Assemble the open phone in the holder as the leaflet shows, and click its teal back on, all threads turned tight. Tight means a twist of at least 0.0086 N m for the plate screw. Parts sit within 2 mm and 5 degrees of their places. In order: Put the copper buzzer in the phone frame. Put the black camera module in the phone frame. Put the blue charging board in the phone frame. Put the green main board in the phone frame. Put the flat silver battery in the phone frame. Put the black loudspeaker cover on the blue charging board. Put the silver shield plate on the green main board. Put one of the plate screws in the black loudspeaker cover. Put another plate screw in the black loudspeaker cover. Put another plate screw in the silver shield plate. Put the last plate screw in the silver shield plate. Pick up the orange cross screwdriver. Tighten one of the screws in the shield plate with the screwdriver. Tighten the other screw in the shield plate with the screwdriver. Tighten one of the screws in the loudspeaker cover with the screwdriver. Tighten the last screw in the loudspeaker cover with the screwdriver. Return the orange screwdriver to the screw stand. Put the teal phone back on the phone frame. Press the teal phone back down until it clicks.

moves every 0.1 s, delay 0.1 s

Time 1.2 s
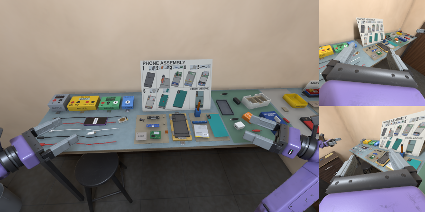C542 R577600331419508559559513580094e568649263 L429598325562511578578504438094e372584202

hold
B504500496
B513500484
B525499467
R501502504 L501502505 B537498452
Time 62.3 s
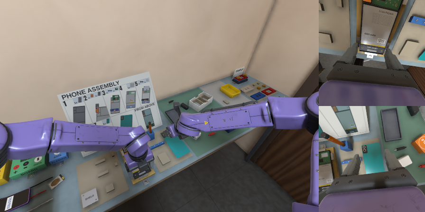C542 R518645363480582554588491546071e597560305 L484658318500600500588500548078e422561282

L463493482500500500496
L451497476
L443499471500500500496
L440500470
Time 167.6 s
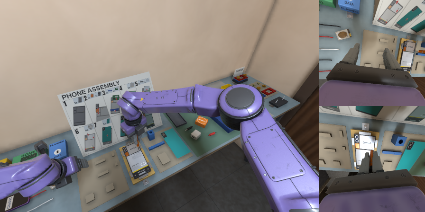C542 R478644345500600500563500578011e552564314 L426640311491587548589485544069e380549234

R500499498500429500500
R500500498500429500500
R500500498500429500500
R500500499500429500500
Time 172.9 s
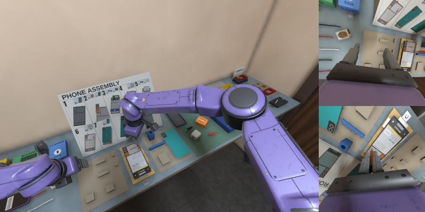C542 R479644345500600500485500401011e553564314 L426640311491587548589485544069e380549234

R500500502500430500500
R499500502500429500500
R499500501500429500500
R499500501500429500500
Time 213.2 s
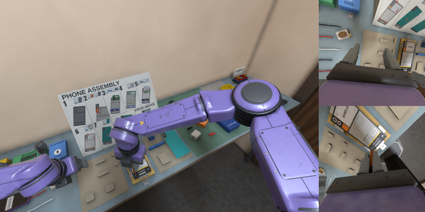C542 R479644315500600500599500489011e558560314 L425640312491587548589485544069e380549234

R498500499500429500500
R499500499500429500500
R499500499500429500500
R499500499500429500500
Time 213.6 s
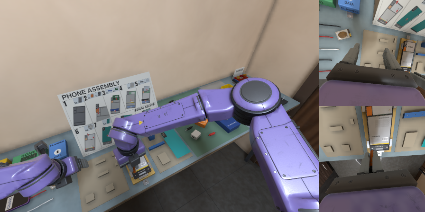C542 R478644315500600500576500565011e557559314 L426640312491587548589485544069e380549234

R499500498500429500500
R500500498500429500500
R500500498500429500500
R501500498500429500500
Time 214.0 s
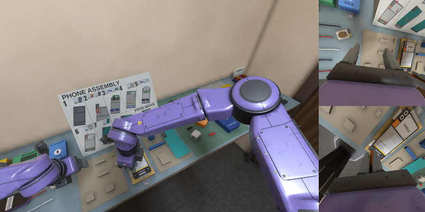C542 R478644314500600500505500600011e556558313 L426640311491587548589485544069e380549234

R501500498500429500500
R501500498500429500500
R501500499500429500500
R501500499500429500500
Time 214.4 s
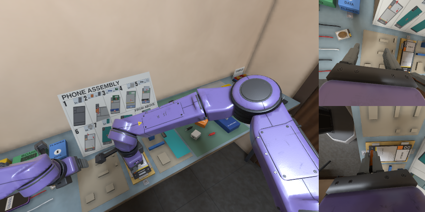C542 R478644314500600500431500573011e556557313 L426640312491587548589485544069e380549234

R501499500500429500500
R502499500500429500500
R502499500500429500500
R502500500500429500500
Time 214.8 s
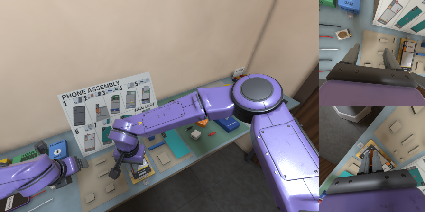C542 R479644314500600500400500500011e556556313 L426640312491587548589485544069e380549234

R502500500500429500500
R501501501500432500500
R501502501500451500500
R501503500500477500500
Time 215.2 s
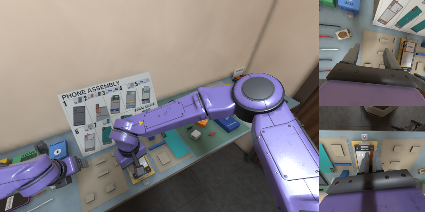C542 R479644314500600500430500429011e556556312 L426640312491587548589485544069e380549234

R500503499500512500500e497498499
R499502499500541500500
R499502499500560500500
R499502499500569500500
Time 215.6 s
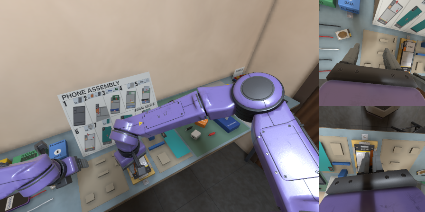C542 R479644314500600500421500439011e556555312 L425640312491587548589485544069e380549234

R499502499500572500500
R498502500500572500500
R499502500500572500500
R499502501500572500500
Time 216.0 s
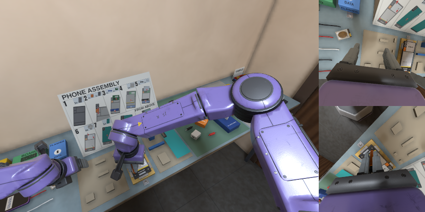C542 R478644314500600500401500514011e555556312 L425640312491587548589485544069e380549234

R499502501500573500500
R499502501500573500500
R499502501500572501500
R500502502500572501500
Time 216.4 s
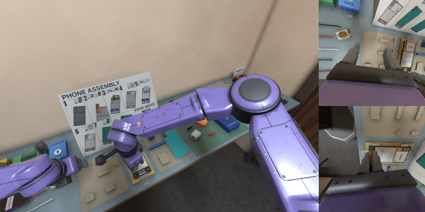C542 R478644314501600500442500582011e555557313 L426640312491587548589485544069e380549234

R500502502500572501500
R500502502500572500500
R501502502500572500500e500503501
R501502501500573500500
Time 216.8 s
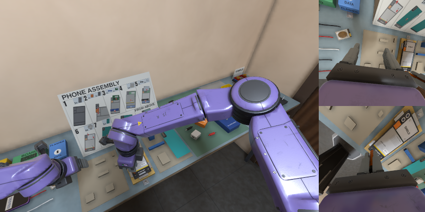C542 R478644315500600500519500598011e556558313 L425640312491587548589485544069e380549234

R501502501500573500500
R501502501500573500500
R502502501500572500500
R502502500500572500500
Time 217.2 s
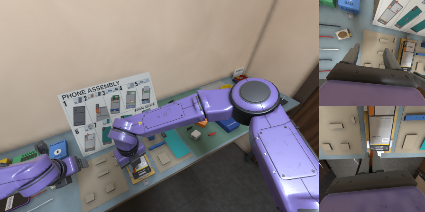C542 R478644315500600500585500553011e556559314 L425640312491587548589485544069e380549234

R502502500500572500500
R502502500500572500500
R502502500500572500500e502504501
R502502499500572500500
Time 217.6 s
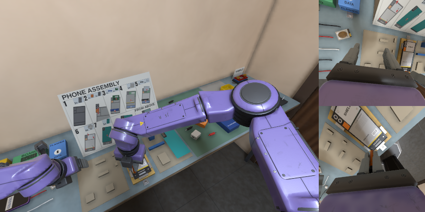C542 R479644315500600500597500475011e558561314 L425640312491587548589485544069e380549234

R502502499500573500500
R501502499500573500500
R501502499499573500500
R501502499499569500500
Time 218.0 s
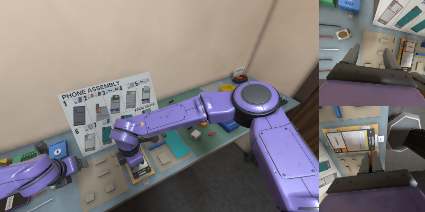C542 R479644315500600500549500413011e559562315 L426640312491587548589485544069e380549234

R501502499500550500500
R500502499500528500500
hold
hold
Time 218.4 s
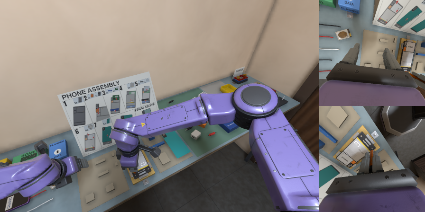C542 R479644315500600500498500400011e559564315 L426640312491587548589485544069e380549234

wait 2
R500500500
R500498500500497500500
R500498500500478500500
R500498501500456500500
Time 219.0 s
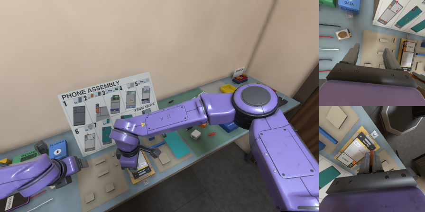C542 R479644314500600500497500400011e559564315 L426640312491587548589485544069e380549234

R500499501500439500500
R500500502500432500500
R499500502500430500500
R499500501500429500500
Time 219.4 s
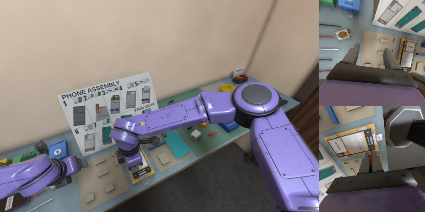C542 R479644315500600500553500415011e559562315 L426640312491587548589485544069e380549234

R499500501500429500500
R499500500500429500500
R498499500500429500500
R498499500500429500500
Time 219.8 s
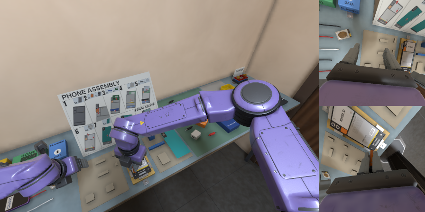C542 R479644315500600500598500479011e558561314 L426640312491587548589485544069e380549234

R498500500500429500500
R499500499500429500500
R499500499500429500500
R500500498500429500500
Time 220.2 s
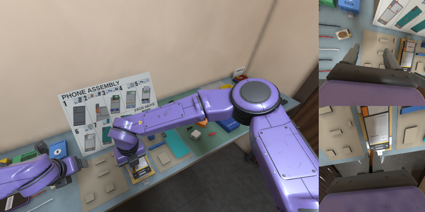C542 R478644315500600500582500557011e557559314 L426640312491587548589485544069e380549234

R500500498500429500500
R500500498500429500500
R499500498500429500500
R500500498500429500500
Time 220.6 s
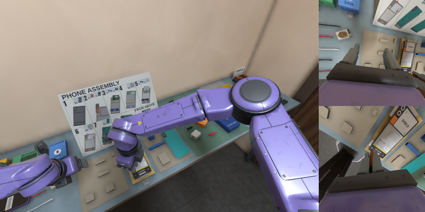C542 R478644315500600500516500599011e556558313 L426640312491587548589485544069e380549234

R500500499500429500500
R501500499500429500500
R501500499500429500500
R502500499500429500500
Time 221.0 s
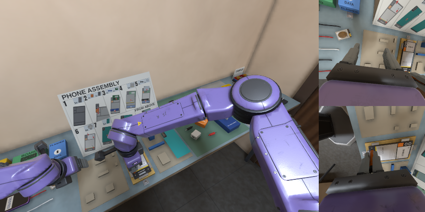C542 R478644314500600500439500579011e556557313 L426640312491587548589485544069e380549234

R502499499500429500500
R502499500500428500500
R502500500500428499500
R502500500500429499500
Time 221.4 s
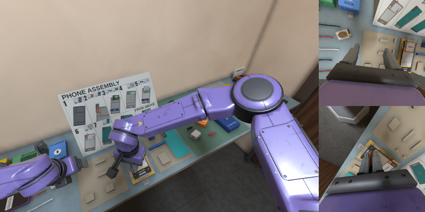C542 R479644314500600500401500510011e556556313 L426640312491587548589485544069e380549234

R501500500500429499500
R501500501500433500500
R501502501500451500500
R501503500500477500500
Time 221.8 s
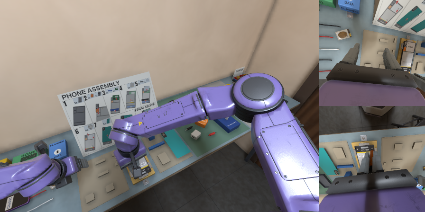C542 R479644314500600500424500435011e556556312 L426640312491587548589485544069e380549234

R500503499500512500500
R499502499500541500500e498500500
R499502499500560500500
R499502499500569500500
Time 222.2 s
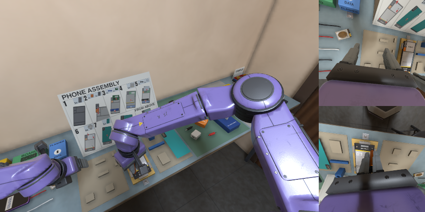C542 R479644314500600500426500433011e556556312 L425640312491587548589485544069e380549234

R499502500500571500500
R499502500500572500500
R499502501500572501500
R499502501500572501500
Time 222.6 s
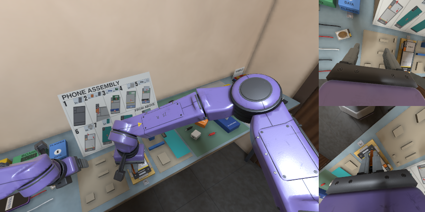C542 R478644314501600500401500514011e556557313 L425640312491587548589485544069e380549234

R499502501500572501500e501503501
R499502501500572500500
R499502502500572500500
R499502502500572500500
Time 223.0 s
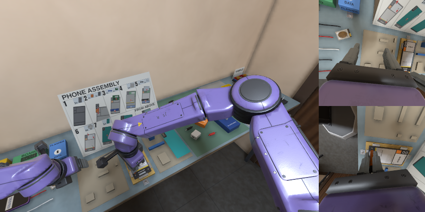C542 R478644314500600500435500576011e556557313 L425640312491587548589485544069e380549234

R500502502500572500500
R500502502500572500500
R501502502500571501500
R501502501500571500500e502502501
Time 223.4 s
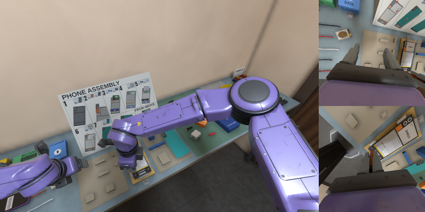C542 R478644315500600500510500599011e556559313 L425640312491587548589485544069e380549234

R501502501500572500500
R501502501500572500500
R502502501500572500500
R502502501500572500500
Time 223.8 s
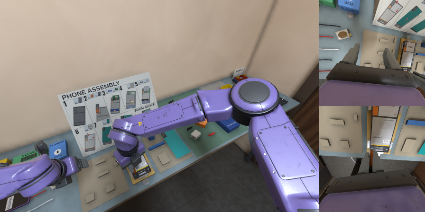C542 R478645315500600500579500561011e556559314 L425640312491587548589485544069e380549234

R502502500500572500500
R502502500500572500500
R502502499500572500500
R502502499500572500500
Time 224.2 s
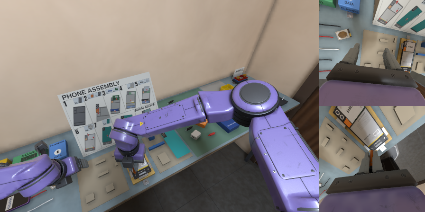C542 R479645315500600500599500485011e558561314 L425640312491587548589485544069e380549234

R501502499500572500500
R501502499499571500500
R501502499499572500500e502505501
R501502499499568501500
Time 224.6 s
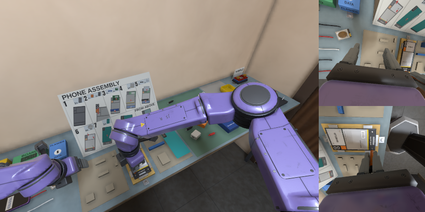C542 R479645315500600501557500418011e559563315 L425640312491587548589485544069e380549234

R501502499500549500500
R500502499500527500500
hold
hold
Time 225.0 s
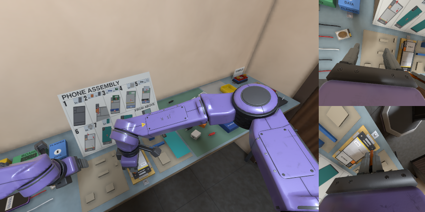C542 R479644315500600500500500400011e559564315 L425640312491587548589485544069e380549234

hold
hold
R500500500
R500498500500497500500
R500497501500478500500
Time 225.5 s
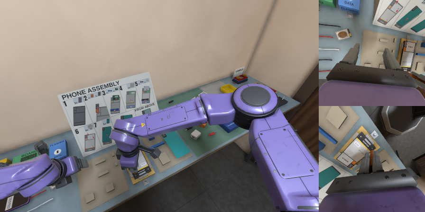C542 R479644314500600500497500400011e559564315 L425640312491587548589485544069e380549234

R500497501500456500500
R500499501500439500500
R500500501500432500500
R499500501500430500500
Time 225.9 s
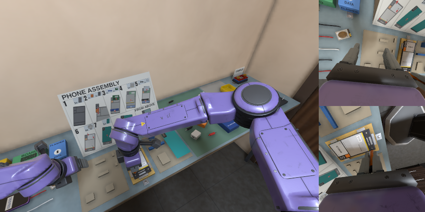C542 R479644315500600500544500410011e559563315 L425640312491587548589485544069e380549234

R499500502500429500500
R499500501500429500500
R499500501500429500500
R498499500500429500500
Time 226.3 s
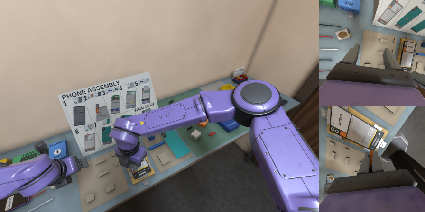C542 R479644315500600500595500470011e558561314 L426640312491587548589485544069e380549234

R498499500500429500500
R498500499500429500500
R499500499500429500500
R499500499500429500500
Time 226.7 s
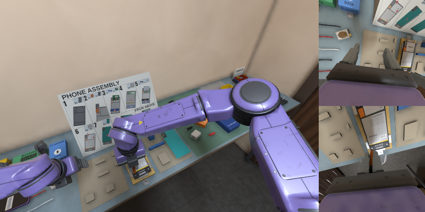C542 R478644315500600500582500557011e557559314 L426640312491587548589485544069e380549234

R499500499500429500500
R499500498500429500500
R500500498500429500500
R500500498500429500500
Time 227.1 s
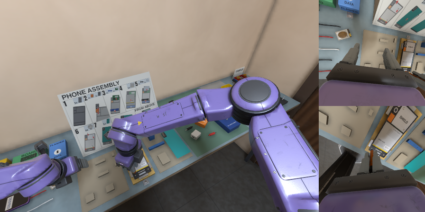C542 R478644315500600500526500597011e556558313 L426640311491587548589485544069e380549234

R500500498500429500500
R501500498500429500500
R501500499500429500500
R501500499500429500500
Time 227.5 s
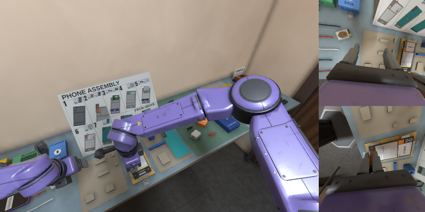C542 R478644314500600500447500585011e556557313 L426640311491587548589485544069e380549234

R501499499500429500500
R502499499500429500500
R502499500500429500500
R502500500500429499500
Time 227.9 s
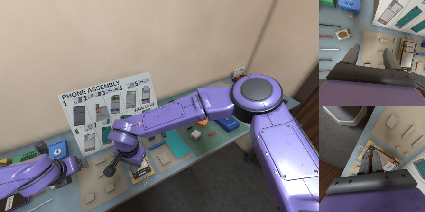C542 R479644314500600500402500520011e556556313 L426640312491587548589485544069e380549234

R502500500500428499500
R501500500500428499500
R501500501500432500500
R501502501500452500500
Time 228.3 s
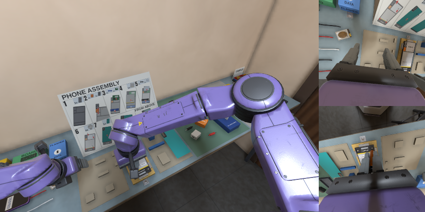C542 R479644314500600500418500442011e556556312 L426640312491587548589485544069e380549234

R501504501500477500500
R500504499500513500500
R499502499500541500500
R499502499500561500500e498501500
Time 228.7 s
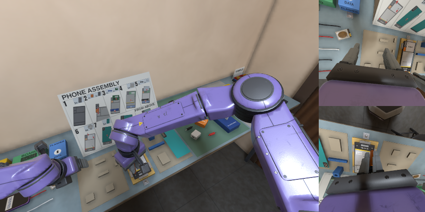C542 R479644314500600500431500427011e556556313 L425640312491587548589485544069e380549234

R499503499500569500500
R499503500500571500500
R499503500500572501500
R499502500500572501500
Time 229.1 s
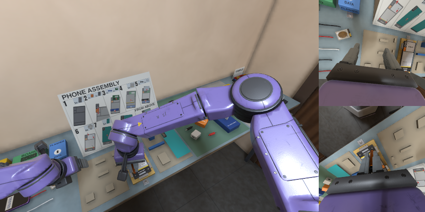C542 R479644314501600500400501494011e555556313 L426640312491587548589485544069e380549234

R499502501500573501500
R499502501499573500500
R499502501499573500500
R499503501500572500500
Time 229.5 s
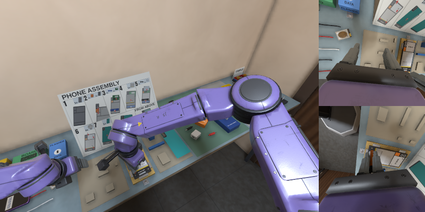C542 R478644314500600500427500568011e556557313 L426640312491587548589485544069e380549234

R499503501500572500500e500502501
R500503502500572500500
R500503502500572500500
R501503502500572500500
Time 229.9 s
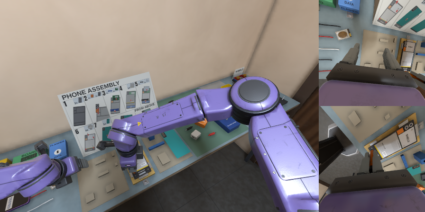C542 R478644315500600500499500600011e555558313 L425640312491587548589485544069e380549234

R501502501500572500500
R501502501500573500500
R502502501500573500500
R502503501500573500500
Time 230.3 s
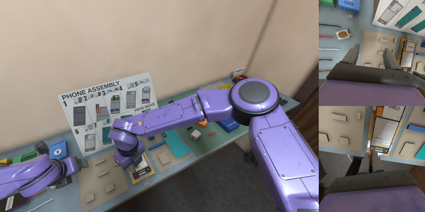C542 R478644315500600500572500569011e556559314 L425640312491587548589485544069e380549234

R502503500500572500500
R502503500500572500500
R502503500500572500500
R502503500500572500500
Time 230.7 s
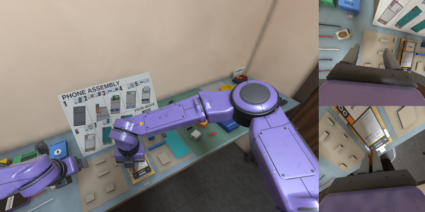C542 R479644315500600500600500495011e558561314 L425640312491587548589485544069e380549234

R502503499500573500500
R502503499500573500500e503505501
R501503499499573500500
R501503499499572500500
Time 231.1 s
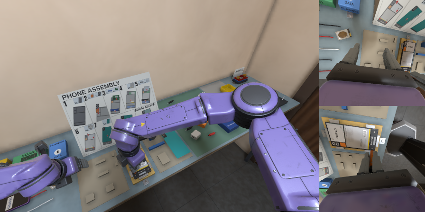C542 R479644315500600501565500424011e559563315 L425640312491587548589485544069e380549234

R501503499499569500500
R501503499500550500500
R500503499500528500500
hold
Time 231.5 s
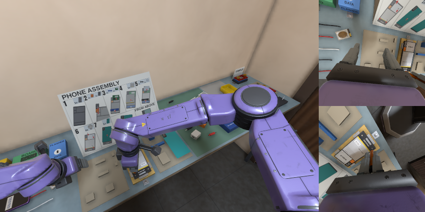C542 R479644315500600500502500400011e560565315 L425640312491587548589485544069e380549234

hold
hold
hold
R500500500
R500499500500497500500
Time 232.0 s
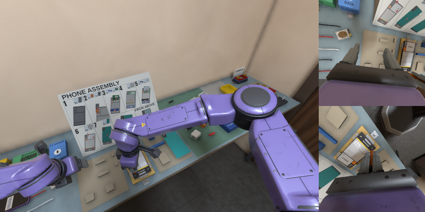C542 R479644315500600500497500400011e559565315 L425640312491587548589485544069e380549234

R500498501500479500500
R500498501500458500500
R500498501500442500500
R500500501500435500500
